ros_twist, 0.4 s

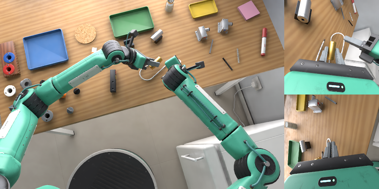R 729 -42 57, 55 4 -84, -46 -82 -34, 3. L 699 58 51, 36 -69 -63, -36 -73 59, 24. Camera 359 -42 1023, 19 9 -98, 42 -91 0

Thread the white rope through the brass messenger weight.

right_twist: {linear: {x: 0.162, y: 0.015, z: 0.030}, angular: {x: 0.51, y: -0.22, z: 0.11}}
right_gripper: {position: 0.000}
left_twist: {linear: {x: 0.000, y: 0.000, z: 0.000}, angular: {x: 0.00, y: 0.00, z: 0.00}}
left_gripper: {position: 0.001}
